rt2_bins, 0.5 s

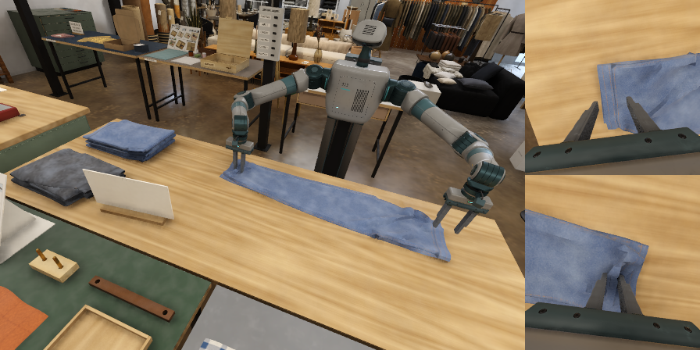R 635 -449 838, 0 -1 -100, 0 -100 1, 25. L 712 472 912, 0 0 -100, 0 -100 0, 66. Base. Camera 1602 -24 1617, -76 -23 -61, -35 93 8

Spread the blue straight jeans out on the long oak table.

0 128 132 128 128 128 128 243 128 128 128 128 128 128 124 128 128 128
